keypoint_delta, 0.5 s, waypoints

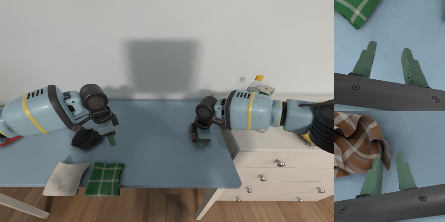R 149 501 369, -1 100 1, 1 1 -100, 22. L -232 432 330, -1 100 -1, -49 1 87, 40. Base. Head 0 40. Camera 1339, 0 64 77, 100 0 0

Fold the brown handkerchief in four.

R500514500 L500500500 B500500500
